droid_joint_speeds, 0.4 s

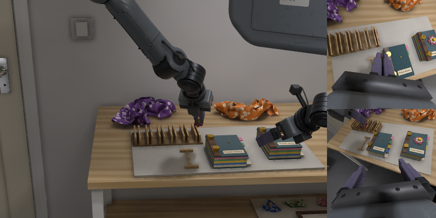R joints 38 22 -105 105 11 -41 -136, 292 139 163, 38 66 -65, 88 -47 3, 94. L joints 38 78 -103 116 15 -44 -88, 358 399 147, 59 12 -80, 19 -98 0, 8. Torso joints 773. Base. Camera -919 -149 731, 82 43 -38, 47 -88 1

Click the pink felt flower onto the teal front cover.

[0.00, 0.00, 0.00, 0.00, 0.00, 0.00, 0.00, 0.00, 0.04, -0.51, 0.07, -0.35, -0.13, 0.13, -0.24, 1.00, -0.001, 0.000, 0.000, 0.000]
